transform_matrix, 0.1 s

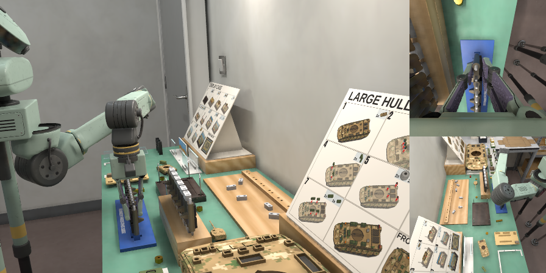R 455 -192 886, 0 0 -100, -100 1 0, 19. Base. Camera 412 -1143 1275, 24 95 -22, 96 -26 -6
matrix: -0.008 -1.000 0.004 0.455 -1.000 0.008 0.002 -0.192 -0.002 -0.004 -1.000 0.886; gripper: 0.019
base: 0.000 0.000 0.000

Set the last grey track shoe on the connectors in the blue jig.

matrix: -0.007 -1.000 0.003 0.455 -1.000 0.007 0.002 -0.192 -0.002 -0.003 -1.000 0.885; gripper: 0.034
